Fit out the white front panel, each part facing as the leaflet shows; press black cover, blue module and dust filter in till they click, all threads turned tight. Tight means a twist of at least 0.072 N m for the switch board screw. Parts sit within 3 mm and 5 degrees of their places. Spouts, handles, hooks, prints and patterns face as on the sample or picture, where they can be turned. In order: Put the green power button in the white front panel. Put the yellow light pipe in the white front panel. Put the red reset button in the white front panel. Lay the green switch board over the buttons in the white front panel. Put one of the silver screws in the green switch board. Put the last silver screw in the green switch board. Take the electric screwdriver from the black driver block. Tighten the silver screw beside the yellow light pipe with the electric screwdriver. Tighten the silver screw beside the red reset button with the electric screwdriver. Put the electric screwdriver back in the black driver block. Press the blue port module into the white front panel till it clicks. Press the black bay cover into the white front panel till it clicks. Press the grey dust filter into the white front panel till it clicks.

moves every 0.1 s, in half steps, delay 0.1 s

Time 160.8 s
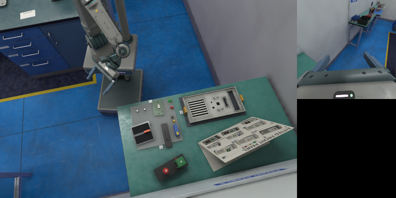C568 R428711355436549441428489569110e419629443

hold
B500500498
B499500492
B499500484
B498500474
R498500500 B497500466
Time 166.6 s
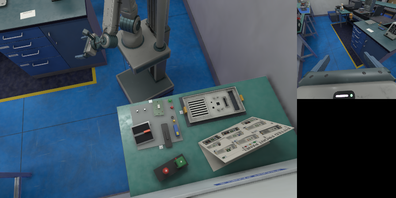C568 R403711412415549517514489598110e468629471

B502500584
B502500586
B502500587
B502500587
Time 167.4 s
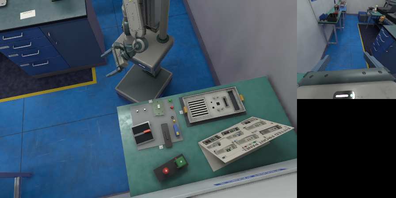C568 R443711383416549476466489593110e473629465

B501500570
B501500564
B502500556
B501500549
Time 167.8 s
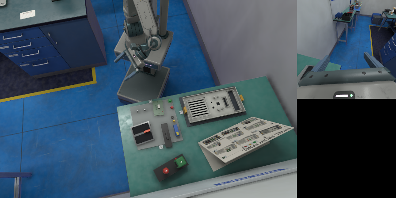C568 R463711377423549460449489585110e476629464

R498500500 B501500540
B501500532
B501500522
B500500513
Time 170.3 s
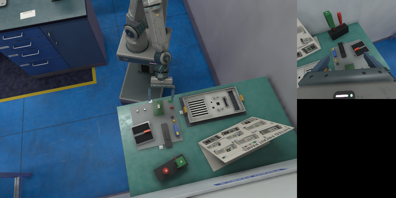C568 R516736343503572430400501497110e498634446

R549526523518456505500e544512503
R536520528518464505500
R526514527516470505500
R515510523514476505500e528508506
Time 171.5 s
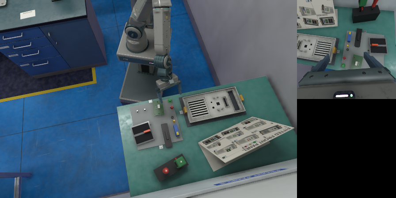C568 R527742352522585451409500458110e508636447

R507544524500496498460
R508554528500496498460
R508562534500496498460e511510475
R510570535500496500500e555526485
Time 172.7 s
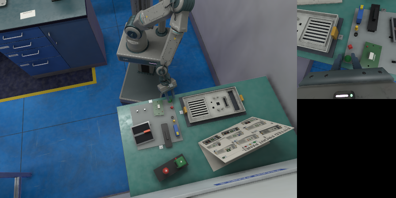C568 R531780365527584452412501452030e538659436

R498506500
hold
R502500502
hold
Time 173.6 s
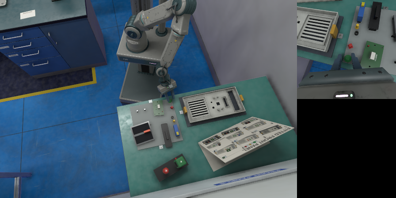C568 R531783365527584452412501452030e541662435

R498520500
R498516500
R500510500
R502504502
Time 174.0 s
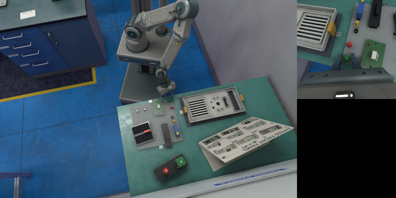C568 R530786364526584452412500452030e544665434

R500502502
R500502500
hold
hold
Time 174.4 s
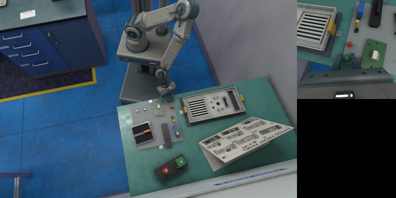C568 R530787364526583452412500452030e544666434

R500500500500500500479
hold
hold
R498500502500500500494
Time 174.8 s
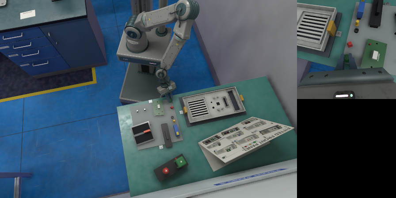C568 R530787364526583452412500452013e544666434

hold
R500500500
hold
hold
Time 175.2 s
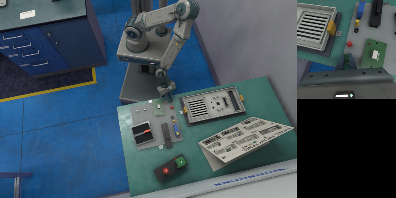C568 R530787365526583452412500452012e544666434

hold
R498480500
R502458500
R514428499500498500500
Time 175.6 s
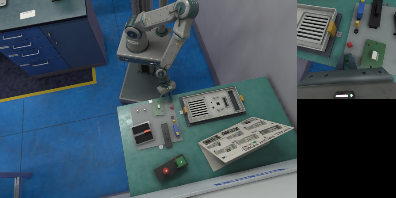C568 R530783365526583452412500452012e541661436

R534414496
R566426492500498500500
R594454491500496500500
R612478489
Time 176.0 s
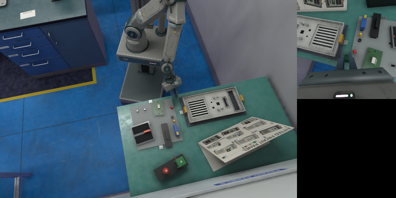C568 R543769363527584452413500450012e528648442

R616488489500498500500
R616492489500498500500
R615496487
R613498487500498498500
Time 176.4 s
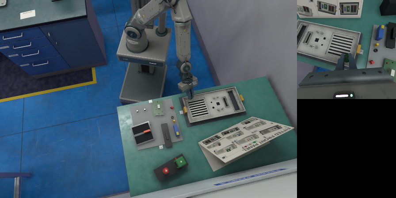C568 R567768361527584453414499449012e527649438

R613498487500496498500
R615500487
R615502487
R616510491500496498500
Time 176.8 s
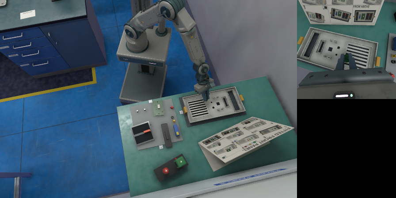C568 R590768358528584453415500448012e525655423

R612516493
R586536493500496500500
R558552495
R528556498500498498500
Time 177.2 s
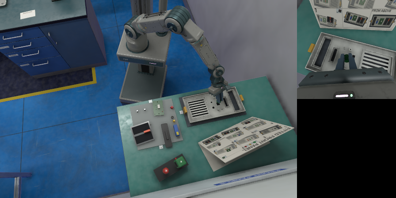C568 R609775357529584454416499446012e534667416

R508546500
R498528500
R498514500
hold
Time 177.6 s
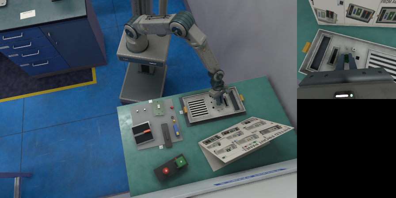C568 R610782357530584454416500446012e538671417

R500502502
hold
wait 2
R498502502
R498506504500500502500
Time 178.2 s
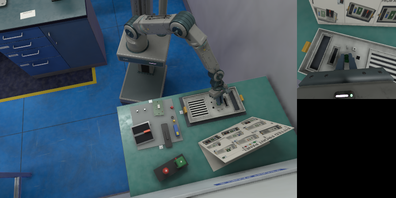C568 R610782357530584454416500446012e539671417

R500508506
R500508506
hold
R500504502
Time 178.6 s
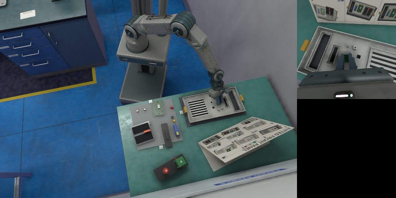C568 R610784358529584454416499446012e540672418

hold
R500502500
R498502500
R498504500
R500504500
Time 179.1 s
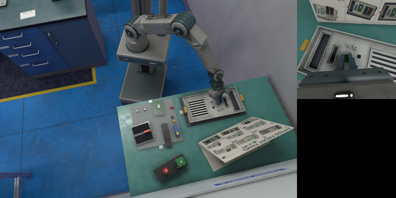C568 R610784358529584454416500446012e540672418

R500506500
hold
R498508500
R500510500
R500512500
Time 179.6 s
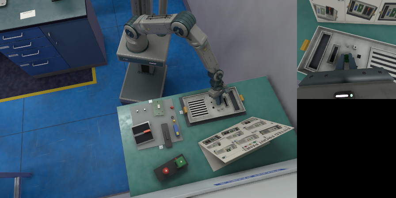C568 R610784358530584454416499446012e540672418

R500514500
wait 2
R500508500
R500502500
R500500500
R500500498
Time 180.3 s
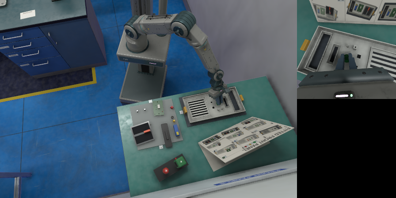C568 R610784358529584454416499446012e540672418

hold
hold
R500500500
hold
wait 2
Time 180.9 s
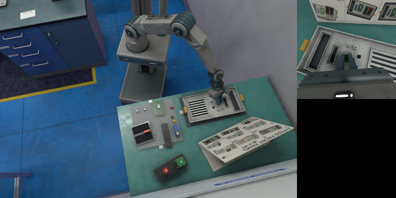C568 R610784358529584454416499446012e540672418

hold
R498500502
hold
R498500500
hold
R498500498
hold
R500500500
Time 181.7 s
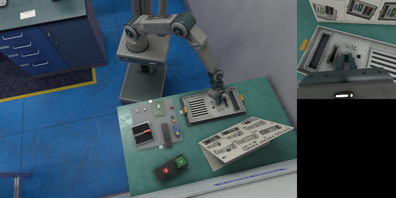C568 R610784358529584454416499446012e540672418

R500500500
hold
R500504500
R500508500
R500508502
R500504502
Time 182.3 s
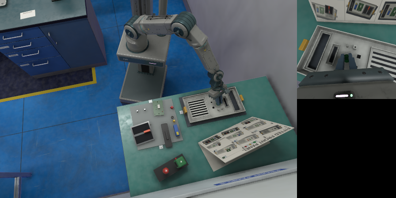C568 R610785358529584454416499446012e540673418

R500504502
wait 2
R500502500
R500500500500500500510
R500500500500500500507
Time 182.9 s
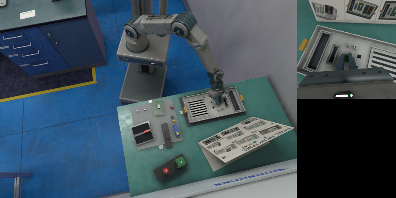C568 R610785358529584454416499446014e541673418

hold
hold
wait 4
R498498498
R498496500
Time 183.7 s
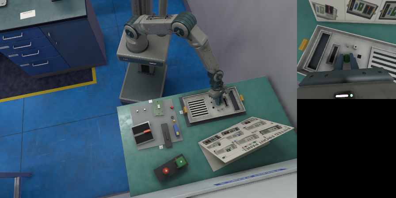C568 R610785358529584454416499446019e541673418

R498480500
R496462500
R482434493
R461418486500500500509
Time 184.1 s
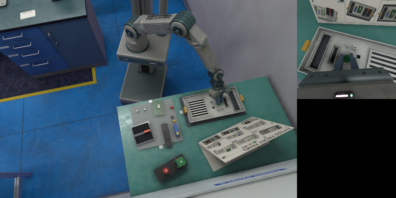C568 R609780358529584454416499446019e536668417

R432432474
R408462465
R395484460500500500500
R391490458498500498500
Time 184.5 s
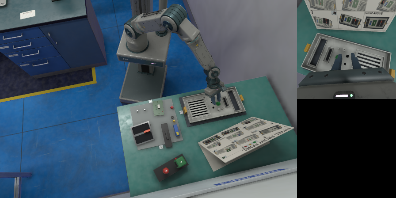C568 R594768352530584454416499445028e523658416

R391496460
R393498460
R391500458
R391502458500498500500
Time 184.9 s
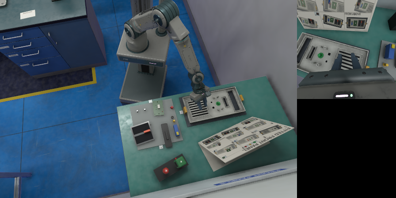C568 R572767343530583453416500446028e513653415

R391504460
R391508460498500500500
R391512460
R402518464e471506476
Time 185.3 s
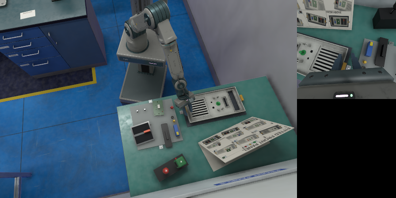C568 R550768335531582453416500445028e507651413

R420536469
R447554479
R479556491
R494546496
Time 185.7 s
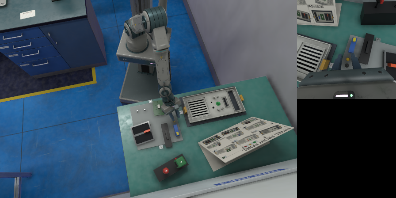C568 R535777329531583453416500445028e508657406

R498528500
R500514500
R500504500
hold
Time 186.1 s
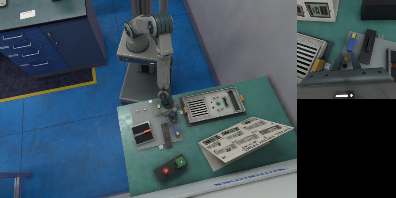C568 R535782329531582453416500445028e512659405

hold
R500500500
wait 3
R502508502
R504516504500498498500
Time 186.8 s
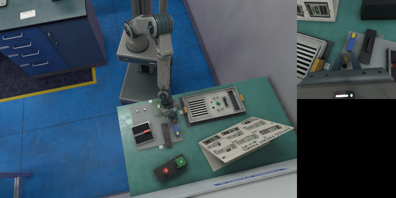C568 R535782329531582453416500445028e512660405

R504524504
R502524502
R500518500
R502512500
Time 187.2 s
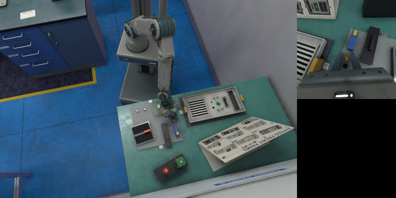C568 R536787330532582453417500444028e515663403

R500506500
R500504500
hold
hold
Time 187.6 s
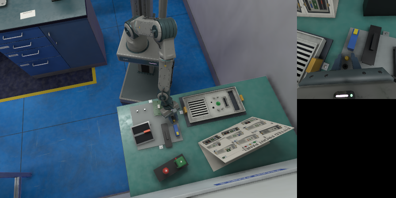C568 R536788330532582453417500444028e516664403

R500498500502500500479
hold
R500500500500500500500
R500500500
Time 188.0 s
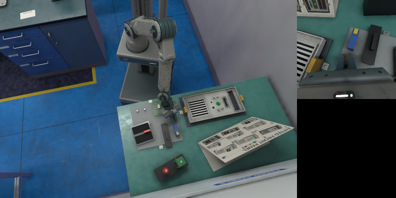C568 R536788330532583454417501445011e515664403

hold
R500500500500500500496
hold
hold
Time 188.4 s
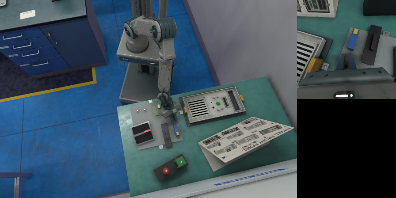C568 R536788330532582453417501444011e516664403

R500484500
R500464500
R506434506500498500500
R519418513500494500500
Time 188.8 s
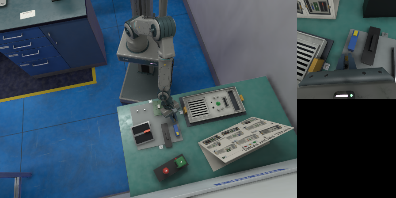C568 R536783330532582453417501444011e511659406

R548424525500492502500
R572446536500492502500
R593470543500492500500
R599486546500492500500
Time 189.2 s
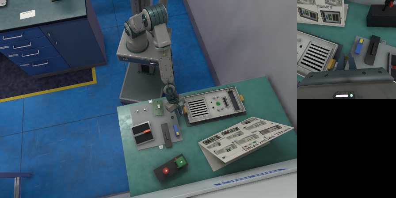C568 R547770335534583455420500440011e506651412

R599494548500492500500
R599498548500492500500
R599500546500492500500
R597500546500492500500
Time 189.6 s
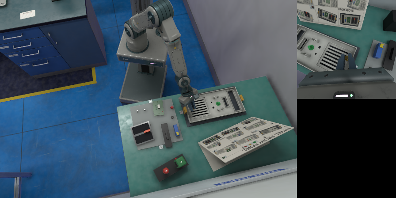C568 R568768345536583457424499435011e514652416

R597502546500492498500
R595506549500492498500
R597514546500490500500
R591524545500490500500
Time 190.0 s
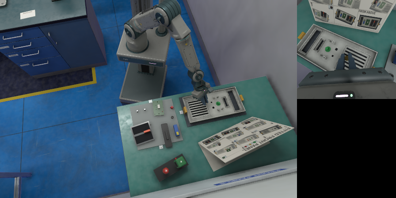C568 R588769355539582459428500431011e523655419

R564542530500492500500
R537552518
R512550505500498500500
R502538502
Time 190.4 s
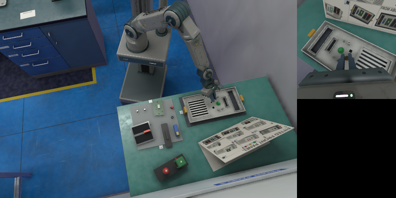C568 R599778361540583461431500428011e536663424

R500522500
R500512500
hold
hold
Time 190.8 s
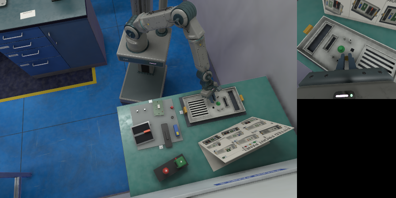C568 R599783361541583461431500428011e540666427

hold
R500500500
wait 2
R498500500
R498502500
R498504500
